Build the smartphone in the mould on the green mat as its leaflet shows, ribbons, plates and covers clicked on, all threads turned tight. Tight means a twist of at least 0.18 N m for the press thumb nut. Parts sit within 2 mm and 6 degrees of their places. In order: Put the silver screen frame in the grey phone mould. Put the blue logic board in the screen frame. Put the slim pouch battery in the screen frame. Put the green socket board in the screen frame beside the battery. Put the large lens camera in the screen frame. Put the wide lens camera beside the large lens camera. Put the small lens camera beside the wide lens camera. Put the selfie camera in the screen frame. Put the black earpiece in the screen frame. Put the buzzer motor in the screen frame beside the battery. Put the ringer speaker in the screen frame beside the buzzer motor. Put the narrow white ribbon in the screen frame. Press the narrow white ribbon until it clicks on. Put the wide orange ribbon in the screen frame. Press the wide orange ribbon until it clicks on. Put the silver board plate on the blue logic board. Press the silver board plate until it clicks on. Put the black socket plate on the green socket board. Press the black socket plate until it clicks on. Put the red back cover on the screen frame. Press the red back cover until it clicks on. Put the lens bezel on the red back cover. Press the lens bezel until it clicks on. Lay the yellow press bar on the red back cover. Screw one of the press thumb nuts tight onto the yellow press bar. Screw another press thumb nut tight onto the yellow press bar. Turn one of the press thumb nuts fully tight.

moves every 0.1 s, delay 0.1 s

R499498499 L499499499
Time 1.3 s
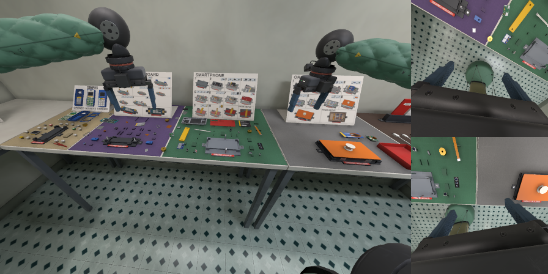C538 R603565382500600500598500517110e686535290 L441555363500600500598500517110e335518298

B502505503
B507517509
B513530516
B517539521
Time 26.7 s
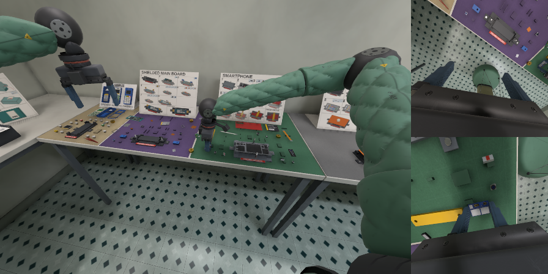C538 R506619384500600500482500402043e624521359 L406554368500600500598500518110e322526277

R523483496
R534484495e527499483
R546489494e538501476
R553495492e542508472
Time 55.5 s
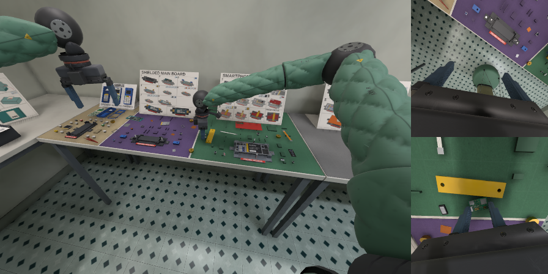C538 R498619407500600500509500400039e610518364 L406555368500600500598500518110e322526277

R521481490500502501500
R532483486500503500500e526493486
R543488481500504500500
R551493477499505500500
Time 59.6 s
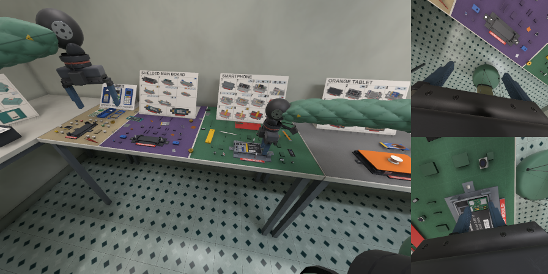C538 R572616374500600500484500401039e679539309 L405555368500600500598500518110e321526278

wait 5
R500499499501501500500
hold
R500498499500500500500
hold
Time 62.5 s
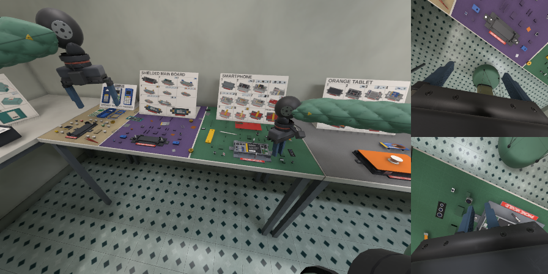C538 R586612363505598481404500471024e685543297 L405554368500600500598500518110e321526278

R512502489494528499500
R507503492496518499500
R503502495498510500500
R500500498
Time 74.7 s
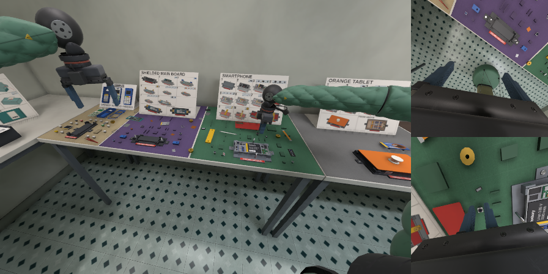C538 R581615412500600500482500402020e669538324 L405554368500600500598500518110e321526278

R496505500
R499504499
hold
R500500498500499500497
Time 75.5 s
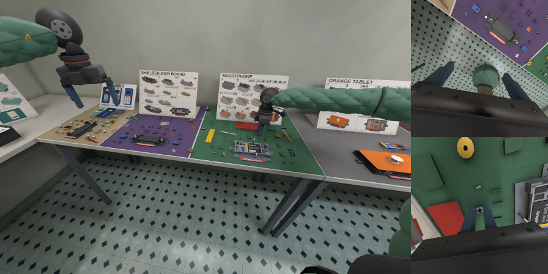C538 R579618412500600500483500401014e668539325 L405554368500600500598500518110e321526277

R499498499500500500497
R499498499
R500498499500500500497
hold
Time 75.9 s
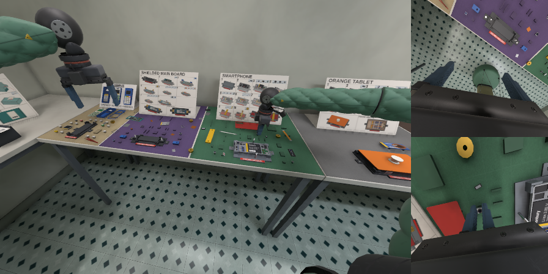C538 R579618412500600500482500402012e668539325 L405554368500600500598500518110e321526277

hold
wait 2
R499495499
R499491499
R495488496
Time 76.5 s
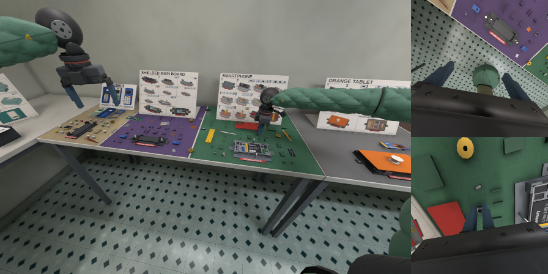C538 R579617412500600500482500402012e668538325 L405554368500600500598500518110e321526277

R491486491
R483484485e495492505
R476486479e493490507
R467490471
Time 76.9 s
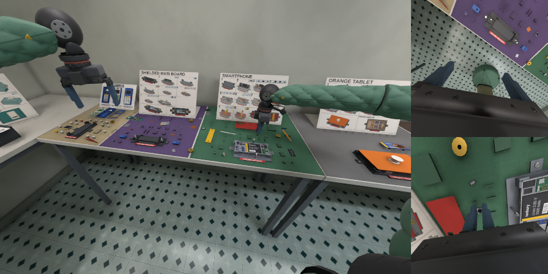C538 R574612408500600500482500402012e668535325 L405554368500600500598500518110e321526277

R462495467500500500500
R462499467
R464501468
R471502474e485495516
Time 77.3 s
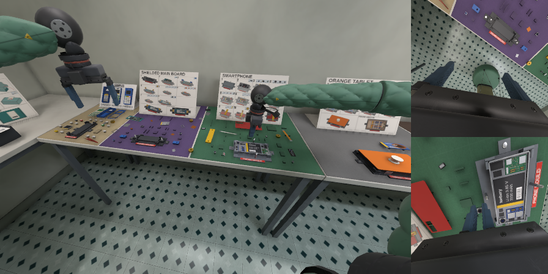C538 R559610395500600500482500402012e664534329 L405554368500600500598500518110e322526278

R477503479
R486502487
R493502493
hold
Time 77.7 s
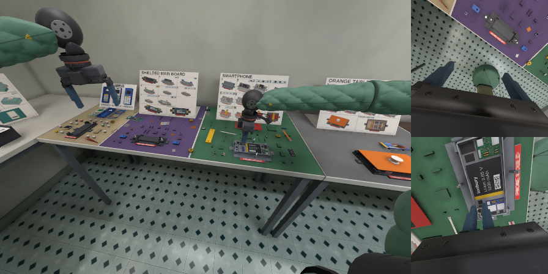C538 R550612387500600500482500402012e662533332 L405554368500600500598500518110e322526278

hold
R500499499
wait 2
R500502499
R500505500
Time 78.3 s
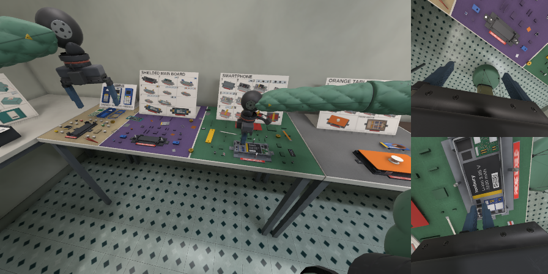C538 R550613387500600500482500402012e661533332 L405554368500600500598500518110e322526278

R500505500
R499503499
hold
hold
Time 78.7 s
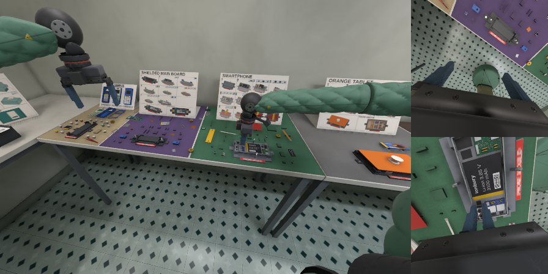C538 R550615387500600500482500402012e661534333 L405554368500600500598500518110e322526277

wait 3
R501498499
hold
hold
R500499499
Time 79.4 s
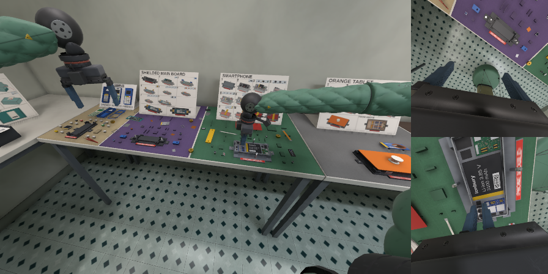C538 R550615387500600500482500402012e661534333 L405554368500600500598500518110e322526278

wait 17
R499499499500500500513
hold
R500498499
hold
hold
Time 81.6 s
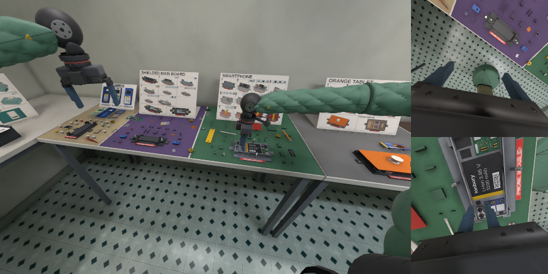C538 R550615387500600500482500402025e661534333 L405554368500600500598500518110e322526277

hold
R500499499
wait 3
R499496498
R496493497
R489491494
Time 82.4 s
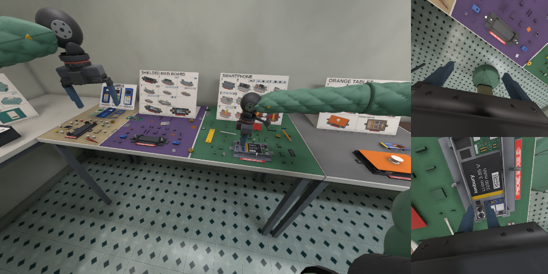C538 R549614387500600500482500402025e661534333 L405554368500600500598500518110e322526277

R480490490500500500493
R468491485e478490521
R460493482e469487527
R455497479
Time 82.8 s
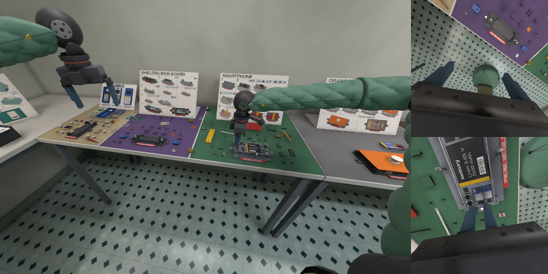C538 R536611381500600500482500402018e653529340 L405554368500600500598500518110e322526278

R455501479
R462504482
R472504486e473498520
R484504491
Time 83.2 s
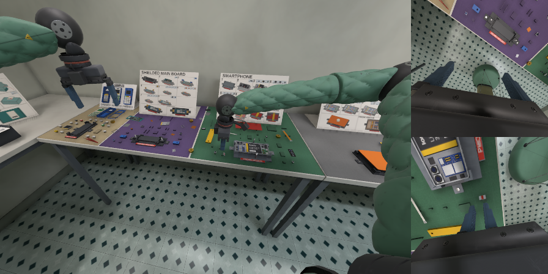C538 R520612374500600500482500402018e641527350 L406555368500600500598500518110e322526277

R493503495
R498501498
R500500499501499500500
hold
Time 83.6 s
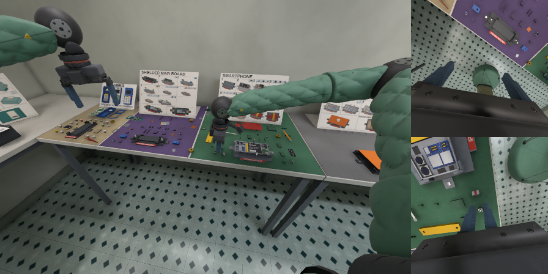C538 R518613373500600500483500402018e638527351 L406554368500600500598500518110e322526277

hold
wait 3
R502499500
hold
hold
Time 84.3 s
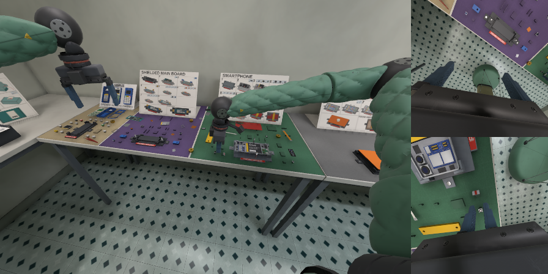C538 R518614373500600501483501401018e639527351 L406554368500600500598500518110e322526277

R501499499
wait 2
R498501500
R495503501500501500500
R494505501
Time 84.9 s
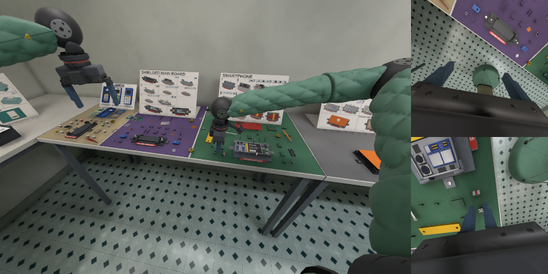C538 R517615373500600501482501402018e637527352 L406554368500600500598500518110e322526277

R495506500500501500500
R498505499
R500504499
R501503499
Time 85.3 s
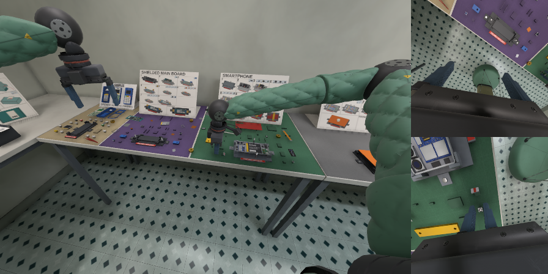C538 R516617373501600500482500402018e636529354 L406554368500600500598500518110e322526277

R501501500500500501497
hold
hold
R500499499500500500497
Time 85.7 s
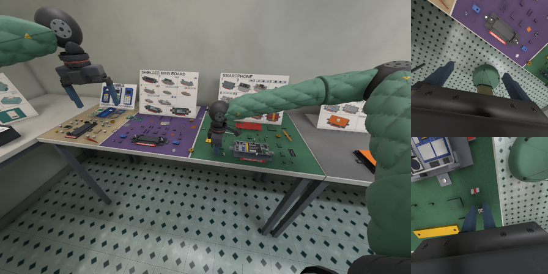C538 R516618374500600500482500402015e636529354 L406554368500600500598500518110e322526277

hold
R501499499500500500497
hold
R501499499500500500497
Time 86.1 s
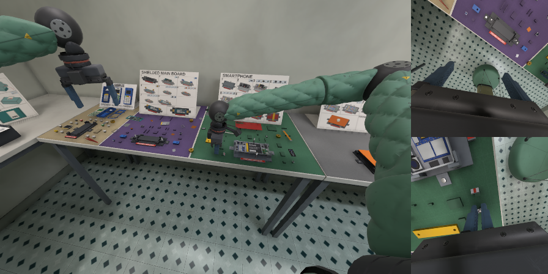C538 R516618374500600500482500402009e636529354 L406554368500600500598500518110e322526277

hold
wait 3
R501495499
R502491499
R506488501
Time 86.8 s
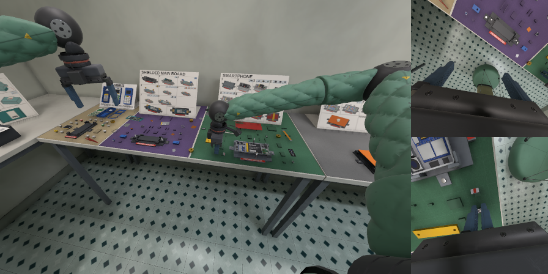C538 R516617373500600500482500402009e637529353 L406554368500600500598500518110e322526277

R513486503
R523486507e516498488
R532488510e522499483
R542491513e530505477
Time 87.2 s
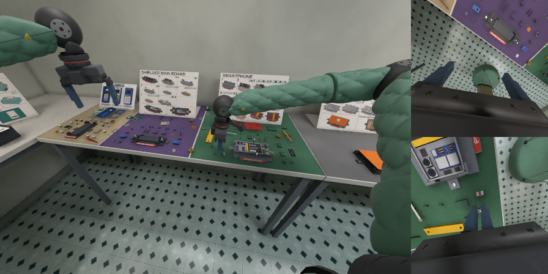C538 R523612376500600500482500402009e644527347 L406554368500600500598500518110e322526277

R550495515e533509473
R552500516e532513473
R548502515e528512475
R539503512e520510481
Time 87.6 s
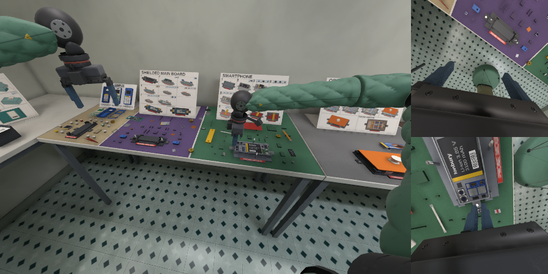C538 R543611383500600500482500402009e659532334 L405554368500600500598500518110e322526277

R529502509e512507488
R518502505
R508502502
R503501500
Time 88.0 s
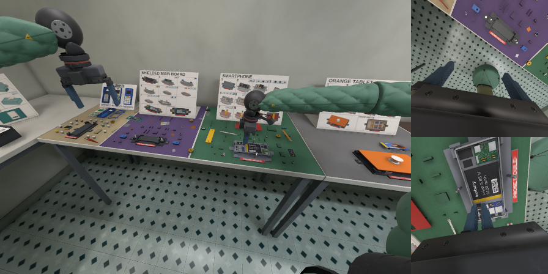C538 R554613386500600500482500402009e664534329 L405555368500600500598500518110e321526278

R501499499500499499500
R500499499
hold
hold
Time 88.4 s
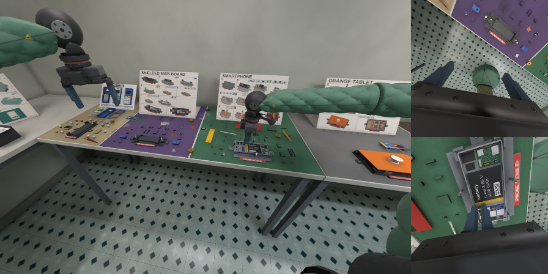C538 R554613387500600500482500402009e664534329 L405555368500600500598500518110e322526278

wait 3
R499498498
hold
R499498499
hold
hold
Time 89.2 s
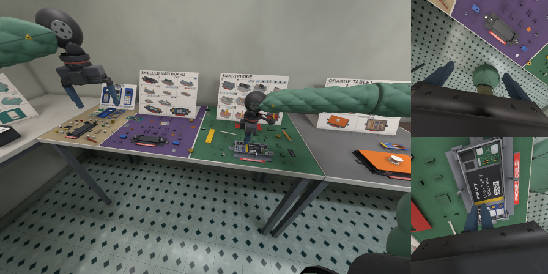C538 R554613387501600500483500402009e664534329 L405555368500600500598500518110e322526278

R500502499
R500505499
R500505498
R500503498
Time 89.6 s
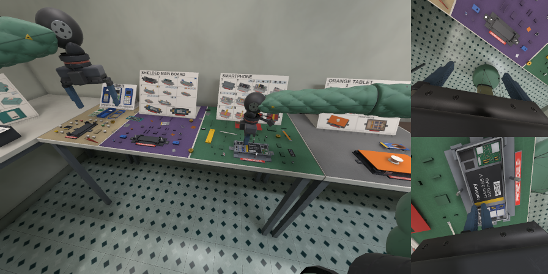C538 R554615386501600500483500402009e664535330 L405555368500600500598500518110e322526278

R500501499
hold
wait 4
R500498499500501501500
hold
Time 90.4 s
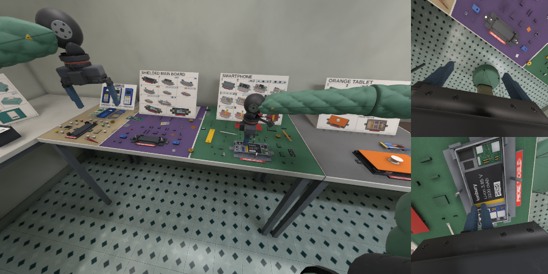C538 R554615386500600500482500402009e664535330 L405555368500600500598500518110e322526278

hold
hold
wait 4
R500499499501500500514
hold
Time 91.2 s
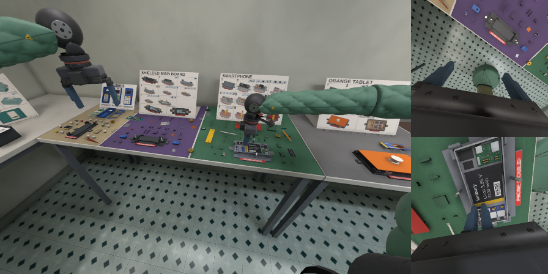C538 R554615386500600500482500402010e664535329 L405555368500600500598500518110e322526278

hold
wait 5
R501495499
R503492498
R510490494
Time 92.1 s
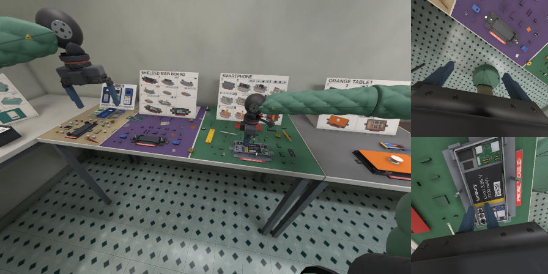C538 R554614386500600501482500402023e665535329 L405555368500600500598500518110e322526277

R518489489500500500494
R530489483
R539491478e526507464
R548494474
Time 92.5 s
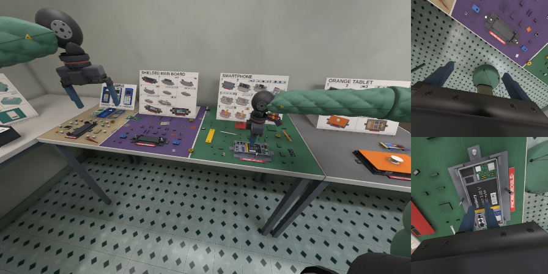C538 R564611381499600501482501402017e675537316 L405555368500600500598500518110e322526277

R553497472
R555499470
R554500471
R549502473
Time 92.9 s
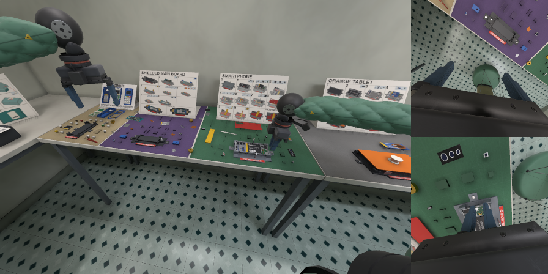C538 R586610369499600501482501402017e689549289 L405554368500600500598500518110e321526278

R544504476499501499500
R533506481
R524507486
R513507492
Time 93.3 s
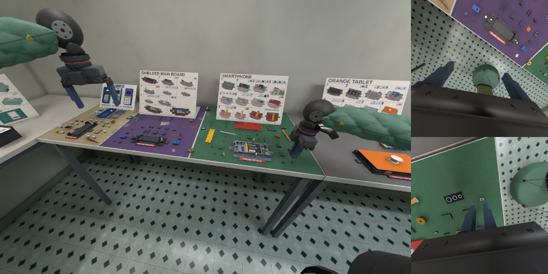C538 R603612361499600500481500402017e694558270 L405554369500600500598500518110e321526278

R506506496
hold
hold
hold
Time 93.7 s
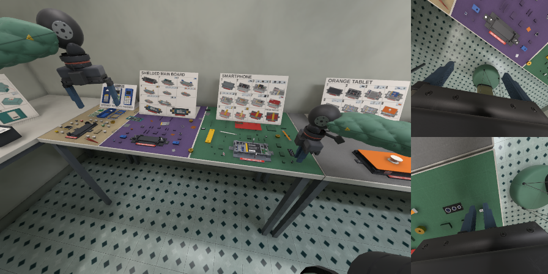C538 R606615359500600500481500402017e694559268 L405555369500600500598500518110e321526278

hold
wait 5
R496500499
R493502500
R492504500
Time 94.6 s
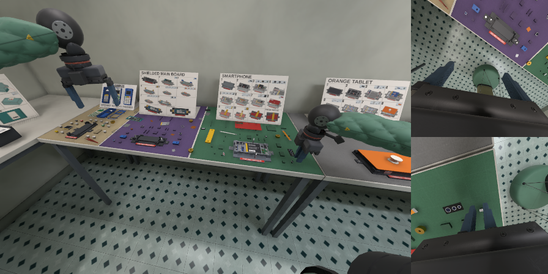C538 R605615359500600500481500402017e694558270 L405554369500600500598500518110e321526278

R493505500500501500500
R495505499
R498504499
R500502499
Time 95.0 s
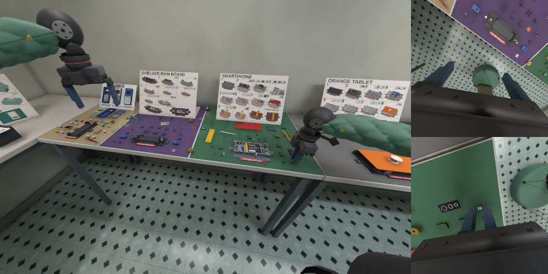C538 R603618360500600500480500402017e694557272 L405554369500600500598500518110e321526278

R500501499
hold
R499499499501500500497
hold
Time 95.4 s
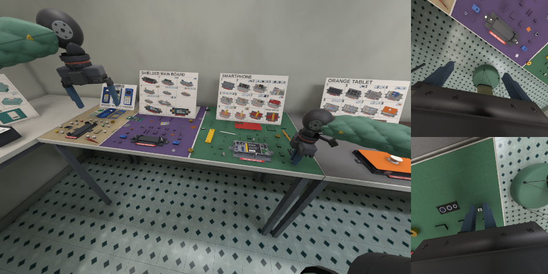C538 R603619360500600500480500402017e694558272 L405554369500600500598500518110e321526278

hold
R499498499500500500497
hold
R500498499500500500497
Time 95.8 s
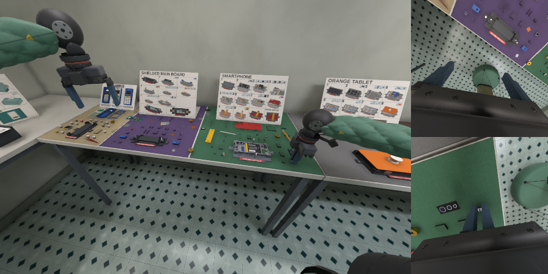C538 R603619360500600500480500402011e694558271 L405554369500600500598500518110e321526278

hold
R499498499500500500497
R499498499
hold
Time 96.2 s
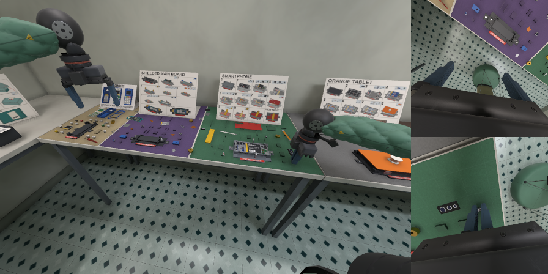C538 R603619360500600500480500402008e694558271 L405554369500600500598500518110e321526278

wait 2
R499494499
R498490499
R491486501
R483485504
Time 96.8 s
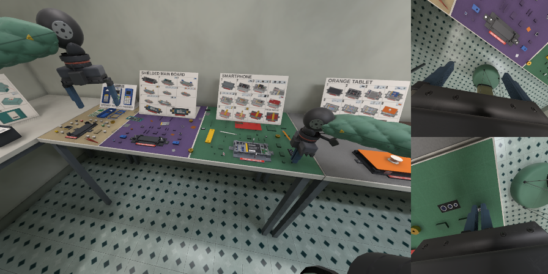C538 R603617360499600500480500402008e693557273 L405554369500600500598500518110e321526278

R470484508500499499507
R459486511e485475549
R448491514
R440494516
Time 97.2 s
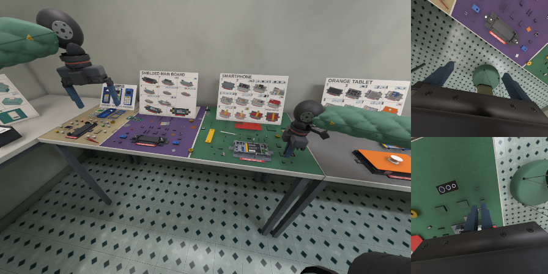C538 R589611364501600500481500402008e688548291 L405554369500600500598500518110e321526278

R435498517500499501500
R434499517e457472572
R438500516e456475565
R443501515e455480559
